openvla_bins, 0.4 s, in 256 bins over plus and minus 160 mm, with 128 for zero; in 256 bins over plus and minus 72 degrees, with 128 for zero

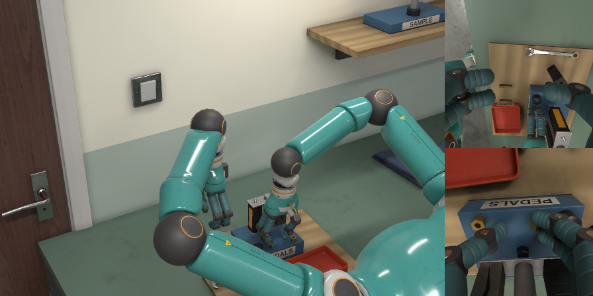R 143 228 1663, -3 83 56, -90 22 -38, 27, tips 0 -20 145, 12 20 147, -12 28 149. L -26 159 1461, 1 88 48, -44 -43 79, 45, tips 0 32 129, 12 -30 131, -12 -30 131. Base. Camera 1962, -1 -87 -49

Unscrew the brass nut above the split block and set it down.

129 134 131 128 128 128 47 128 128 128 128 128 128 128 123 126 128 128 128 128 128 128 91 128 128 128 128 128 128 128 128 128 128 128 128
